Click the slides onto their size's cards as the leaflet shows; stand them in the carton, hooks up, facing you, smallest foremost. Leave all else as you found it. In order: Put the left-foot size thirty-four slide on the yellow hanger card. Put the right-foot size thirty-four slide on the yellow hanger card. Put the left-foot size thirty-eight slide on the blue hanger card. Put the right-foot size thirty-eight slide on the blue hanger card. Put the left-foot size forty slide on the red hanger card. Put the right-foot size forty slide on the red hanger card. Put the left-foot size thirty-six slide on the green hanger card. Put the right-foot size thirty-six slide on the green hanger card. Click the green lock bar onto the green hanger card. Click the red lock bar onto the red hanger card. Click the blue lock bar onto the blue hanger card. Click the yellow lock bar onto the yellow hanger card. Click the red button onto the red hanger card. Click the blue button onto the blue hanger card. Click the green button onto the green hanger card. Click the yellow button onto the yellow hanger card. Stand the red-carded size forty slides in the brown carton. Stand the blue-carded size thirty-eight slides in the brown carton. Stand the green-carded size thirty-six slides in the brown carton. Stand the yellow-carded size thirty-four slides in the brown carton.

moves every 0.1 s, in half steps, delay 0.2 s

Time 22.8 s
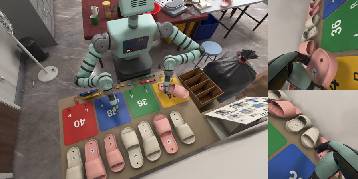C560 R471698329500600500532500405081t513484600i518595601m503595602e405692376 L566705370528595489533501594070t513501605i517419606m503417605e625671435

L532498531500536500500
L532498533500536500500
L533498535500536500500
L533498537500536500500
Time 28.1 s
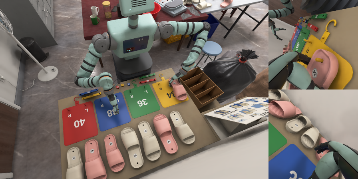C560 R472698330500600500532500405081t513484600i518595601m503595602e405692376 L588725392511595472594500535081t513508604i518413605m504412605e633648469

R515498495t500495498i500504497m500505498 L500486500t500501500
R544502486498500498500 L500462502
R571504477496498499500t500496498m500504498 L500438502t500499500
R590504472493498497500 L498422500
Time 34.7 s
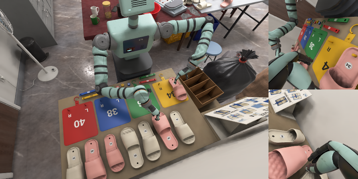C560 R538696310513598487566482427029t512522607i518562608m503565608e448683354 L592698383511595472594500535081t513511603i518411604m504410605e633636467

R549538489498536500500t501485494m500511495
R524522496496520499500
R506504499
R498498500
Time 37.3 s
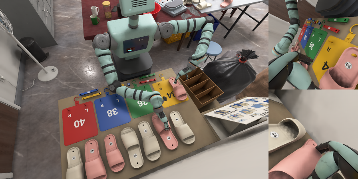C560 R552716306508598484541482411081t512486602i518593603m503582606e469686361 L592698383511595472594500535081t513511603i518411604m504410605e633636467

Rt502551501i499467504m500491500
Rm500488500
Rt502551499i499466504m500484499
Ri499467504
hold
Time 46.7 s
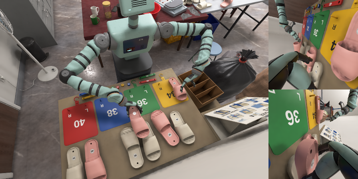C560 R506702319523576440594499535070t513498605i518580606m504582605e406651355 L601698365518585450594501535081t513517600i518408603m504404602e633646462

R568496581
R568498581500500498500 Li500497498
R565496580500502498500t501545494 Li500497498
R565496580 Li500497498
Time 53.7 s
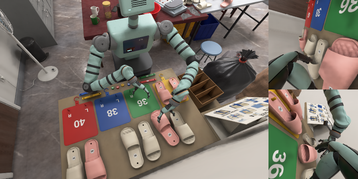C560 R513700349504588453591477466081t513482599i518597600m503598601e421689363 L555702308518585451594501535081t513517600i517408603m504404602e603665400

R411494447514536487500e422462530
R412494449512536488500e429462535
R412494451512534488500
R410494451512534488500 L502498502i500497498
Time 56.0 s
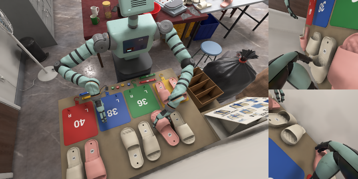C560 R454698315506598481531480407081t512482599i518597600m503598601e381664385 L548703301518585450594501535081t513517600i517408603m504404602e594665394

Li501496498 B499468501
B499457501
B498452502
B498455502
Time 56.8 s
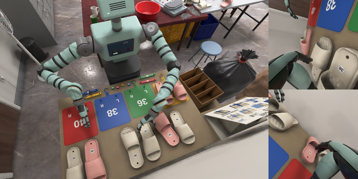C560 R428699307507598481531480407081t512482599i518597600m503598601e356664376 L523703293519585451593500536081t513517600i518408603m504404602e570665388

Li500497498
Li500497498
Li500497498
Li500496498
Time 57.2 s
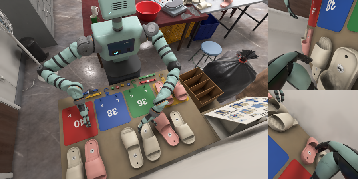C560 R431697308506598481532480407081t512482599i518597600m503598601e356664376 L525703294518585450593501536081t513517600i518408603m504404602e569665388

hold
hold
L505528505i500497498
L503560506498502500500i500497498
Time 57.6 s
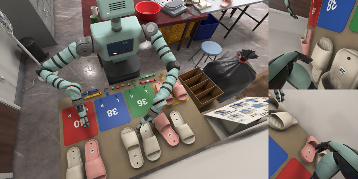C560 R429698307506598481531480407081t512482599i518597600m503598601e355664376 L523703293518585450593501536081t513517600i518408603m504404602e569665387

L503576504i500497498
L503580504i500497498
L503568506i500497498
L503548506i500497498
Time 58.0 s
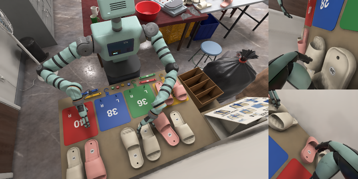C560 R429698307506598481531480407081t512482599i518597600m503598601e355664376 L524714293518585450594501535081t513517600i517408603m504404602e567671389

L501524504i500497498
Li501497498
Li501497498
Lt500498502i501503502m500503502
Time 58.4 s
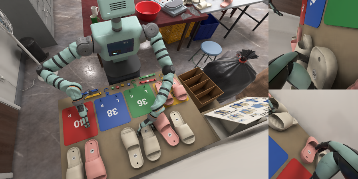C560 R429698307506598481531480407081t512482599i518597600m503598601e355664376 L524726294517585450594501535081t513517600i517407603m504404602e564677390

Lt500492504i500511502m500508503
Lt500489505i500514502m500512503
Lt500486503i500509501m500512502
Lt500499500i500500501m500510500
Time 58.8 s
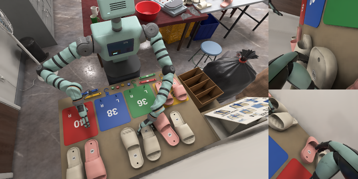C560 R429698307506598481531480407081t512482599i518597600m503598601e355664376 L524726294518585450594501535081t513514602i518414605m504409604e564677390

Lt501491503i500508502m500503501
Lt501473506i499521502m500508501
Lt502456504i499532499m500513500
Lt503450501i499534498m500516500
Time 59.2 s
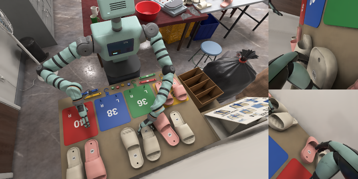C560 R429698307506598481531480407081t512482599i518597600m503598601e355664376 L524726294518585450594501535081t512514602i518416605m504414605e564677390

Lm500516500
Li499534498m500517500
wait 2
L500468502
L500436502
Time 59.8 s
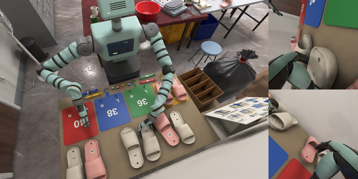C560 R429698307506598481531480407081t512482599i518597600m503598601e355664376 L524726294518585450594501535081t511509603i518417605m504415605e564677390

L499414504
L494406511
L475418533
L455442553
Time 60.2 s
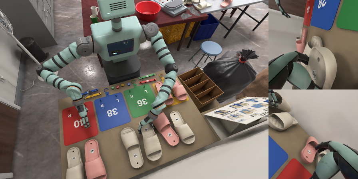C560 R429698307506598481531480407081t512482599i518597600m503598601e355664376 L524712294518585450594501535081t513509604i518417605m504415606e567672389

L443470567
L436488575500498500500
L433496577
L433498577
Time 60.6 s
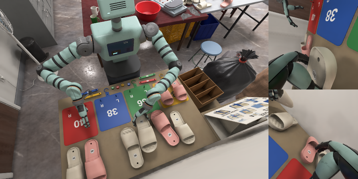C560 R429698307506598481531480407081t512482599i518597600m503598601e355664376 L514702305518584449594501535081t513509604i518417605m504415606e573667391

L432498575
L432498575498500500500
L433498577
L433496577500500500500
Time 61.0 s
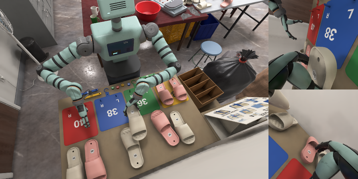C560 R429698307506598481531480407081t512482599i518597600m503598601e355664376 L499702322519584449593501536081t513509604i518417605m504415606e573671392

L433498577
L434498575500498500500
L434496575
L436502573
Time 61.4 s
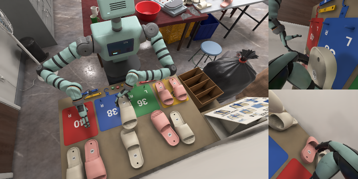C560 R429698307506598481531480407081t512482599i518597600m503598601e355664376 L483702338519584449593501537081t513509604i518417605m504415606e566676391

L453530555
L473556533
L489552516
L499536506
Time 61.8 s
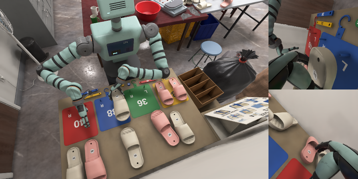C560 R429698307506598481531480407081t512482599i518597600m503598601e355664376 L471707351520584449593501538080t513509604i518417605m504416606e556682390

L501518504
hold
hold
L502496502
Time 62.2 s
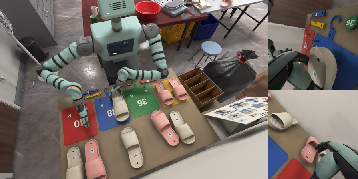C560 R429698307506598481531480407081t512482599i518597600m503598601e355664376 L470714352520584449593501537080t513509604i518417605m504416606e555687393

L502496502498500498500
L500498500493502497500
L500502498489504496500
L500506500491504496500t501455499
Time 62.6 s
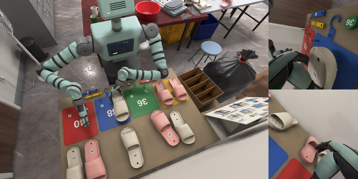C560 R429698307506598481531480407081t512482599i518597600m503598601e355664376 L470714352520583448593501537080t513509604i518417605m504416606e555687393

L500510502
hold
hold
hold
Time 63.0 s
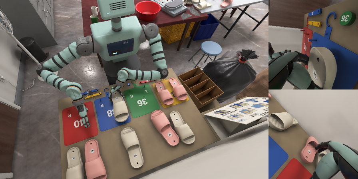C560 R429698307506598481531480407081t512482599i518597600m503598601e355664376 L470716351521580444594500535080t513509604i518417605m504416606e555688393

L503516504
L501536504
L500538502
L500530502
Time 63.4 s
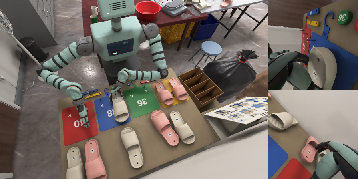C560 R429698307506598481531480407081t512482599i518597600m503598601e355664376 L470720351521580444594500535080t513509603i518417605m504416606e555689394

L501526504e501504506
L503524504e503504504
L504522501t505453499i500533498e503506504
L504518499e502504502
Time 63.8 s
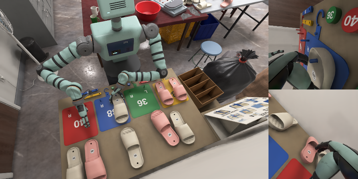C560 R429698307506598481531480407081t512482599i518597600m503598601e355664376 L470725352521580444593500536080t508509603i516418605m503416606e555691396

L504508499
L504496499
L504486499
L504480501
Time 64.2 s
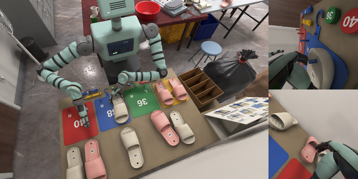C560 R429698307506598481531480407081t512482599i518597600m503598601e356664376 L470725352521580444593500536080t507509603i516417605m502415606e555692396

R501494504 L503482504t502453499m500516499
hold
hold
hold
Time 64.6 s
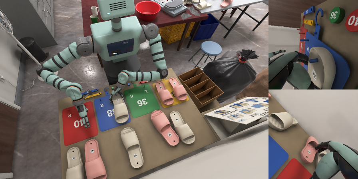C560 R429698307506598481531480407081t512482599i518597600m503598601e355664376 L471723351521580444594500535080t510509603i518418605m504416606e555691395

L500496502
hold
L500496502
L498496502
hold
L500496502
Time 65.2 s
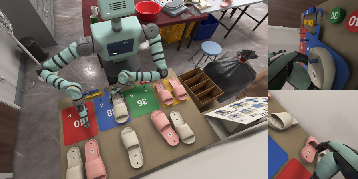C560 R429698307506598481531480407081t512482599i518597600m503598601e355664376 L470723351521580444594500535080t510509603i518418605m504416606e555690395

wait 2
L502504502t500476503i499517501m500508500
L500510502t501500500i500500501m500501500
L500506502t500501500i500499500m500499500
Lt500501500i500499500m500499500
